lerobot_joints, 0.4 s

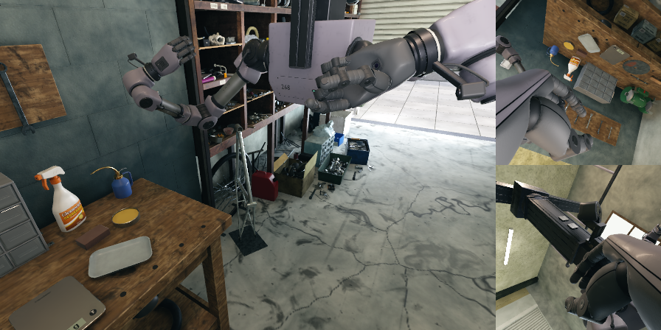R joints 20 38 106 4 103 -142, 252 -378 667, -96 -5 29, 10 87 47, 19, tips 15 30 124, 22 64 125, 5 64 125, -12 65 122, -32 65 110. L joints 0 97 116 -31 30 -4, 503 280 626, 92 -38 5, 26 72 65, 13, tips 15 -27 124, 22 -66 125, 5 -44 74, -11 -40 66, -27 -38 60. Torso joints 673. Base. Camera 849 457 709, -65 -60 -47, -67 74 -3
{"right_j1.pos": 20.2, "right_j2.pos": 37.7, "right_j3.pos": 105.5, "right_j4.pos": 3.6, "right_j5.pos": 103.4, "right_j6.pos": -142.4, "right_grip.pos": 20, "right_thumb_x.pos": 14.9, "right_thumb_y.pos": 29.8, "right_thumb_z.pos": 124.0, "right_index_x.pos": 21.9, "right_index_y.pos": 63.7, "right_index_z.pos": 125.5, "right_middle_x.pos": 5.0, "right_middle_y.pos": 64.3, "right_middle_z.pos": 124.7, "right_ring_x.pos": -12.3, "right_ring_y.pos": 64.6, "right_ring_z.pos": 121.8, "right_little_x.pos": -31.9, "right_little_y.pos": 65.5, "right_little_z.pos": 109.6, "left_j1.pos": 0.2, "left_j2.pos": 97.1, "left_j3.pos": 116.5, "left_j4.pos": -30.5, "left_j5.pos": 30.1, "left_j6.pos": -4.2, "left_grip.pos": 14, "left_thumb_x.pos": 15.0, "left_thumb_y.pos": -26.6, "left_thumb_z.pos": 124.1, "left_index_x.pos": 22.2, "left_index_y.pos": -66.4, "left_index_z.pos": 125.2, "left_middle_x.pos": 5.0, "left_middle_y.pos": -43.6, "left_middle_z.pos": 74.2, "left_ring_x.pos": -11.3, "left_ring_y.pos": -40.0, "left_ring_z.pos": 65.9, "left_little_x.pos": -27.0, "left_little_y.pos": -37.6, "left_little_z.pos": 59.5, "t1.pos": 672.9, "forward.pos": 0.0, "left.pos": 0.0, "turn_left.pos": 0.0}

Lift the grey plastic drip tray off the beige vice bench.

{"right_j1.pos": 16.5, "right_j2.pos": 27.8, "right_j3.pos": 108.8, "right_j4.pos": 15.4, "right_j5.pos": 99.7, "right_j6.pos": -136.2, "right_grip.pos": 20, "right_thumb_x.pos": 14.8, "right_thumb_y.pos": 29.5, "right_thumb_z.pos": 124.0, "right_index_x.pos": 21.7, "right_index_y.pos": 64.4, "right_index_z.pos": 125.3, "right_middle_x.pos": 5.0, "right_middle_y.pos": 63.7, "right_middle_z.pos": 125.2, "right_ring_x.pos": -12.8, "right_ring_y.pos": 65.1, "right_ring_z.pos": 121.9, "right_little_x.pos": -31.6, "right_little_y.pos": 65.4, "right_little_z.pos": 109.6, "left_j1.pos": -1.2, "left_j2.pos": 90.1, "left_j3.pos": 118.6, "left_j4.pos": -26.9, "left_j5.pos": 21.0, "left_j6.pos": -0.4, "left_grip.pos": 14, "left_thumb_x.pos": 15.1, "left_thumb_y.pos": -26.6, "left_thumb_z.pos": 124.1, "left_index_x.pos": 22.0, "left_index_y.pos": -66.6, "left_index_z.pos": 125.2, "left_middle_x.pos": 5.0, "left_middle_y.pos": -43.9, "left_middle_z.pos": 74.0, "left_ring_x.pos": -11.3, "left_ring_y.pos": -40.0, "left_ring_z.pos": 66.6, "left_little_x.pos": -27.0, "left_little_y.pos": -37.3, "left_little_z.pos": 60.0, "t1.pos": 673.0, "forward.pos": -0.1, "left.pos": -0.1, "turn_left.pos": 0.0}
